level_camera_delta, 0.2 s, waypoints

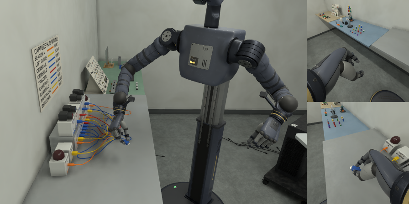R -107 656 1022, 48 83 -28, -60 8 -79, 1, tips 16 34 124, 16 59 126, 6 40 64, -9 38 59, -20 38 54. L 422 535 852, -49 85 19, 36 0 93, 17, tips 15 -24 124, 15 -69 126, 6 -43 74, -9 -40 66, -21 -39 60. Base. Camera 776, 2 40 92, 100 -5 0

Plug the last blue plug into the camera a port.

R468486512499542499499t505540478i508460475m500500500r500500500l501500500 L500500500500500500501t500500500i500500500m500500500r500500500l501500499 B500500500
